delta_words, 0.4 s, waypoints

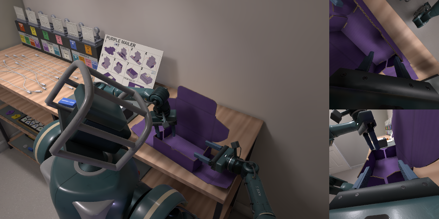R 177 783 735, -77 11 63, 64 -1 77, 76. L 23 764 807, 15 99 5, -99 14 6, 56. Base. Camera 1726, 1 61 79, 100 -2 0

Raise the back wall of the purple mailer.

R left 1 down 5 near 1 tipnear 1 tipright 1 L left 9 down 1 away 22 tipaway 8 cw 16 tipleft 1 B500500500
